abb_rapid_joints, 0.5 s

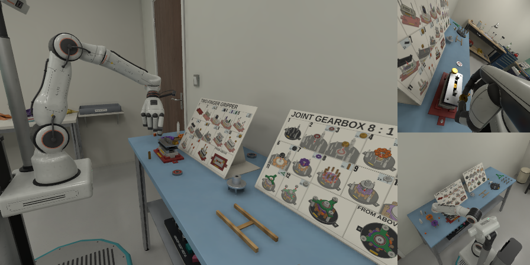R joints -18 11 105 -65 107 97, 511 9 92, -2 -3 -100, -27 -96 3, 8, tips 25 44 154, 26 84 157, 9 64 89, -14 61 79, -31 60 72. Torso joints 417. Base. Camera 232 -1001 387, 43 86 -26, 89 -45 -1
MoveAbsJ [-17.7,11.3,105.1,-65.3,106.7,97.1], vmax, fine, tool0;
g_MoveTo 8.2;
Set_thumb [25.2,44.2,154.4];
Set_index [25.9,83.7,156.6];
Set_middle [9.0,63.8,89.1];
Set_ring [-14.3,60.7,79.2];
Set_little [-31.3,59.5,71.8];
Set_torso [417.5];
Set_base [0.0,0.0,0.0];

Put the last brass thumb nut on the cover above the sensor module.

MoveAbsJ [-17.6,12.6,104.3,-65.3,107.4,96.2], vmax, fine, tool0;
g_MoveTo 0.0;
Set_thumb [26.1,52.4,151.4];
Set_index [27.3,74.9,152.5];
Set_middle [9.0,63.9,89.1];
Set_ring [-14.8,60.4,79.6];
Set_little [-30.7,59.5,71.8];
Set_base [0.1,0.1,0.0];
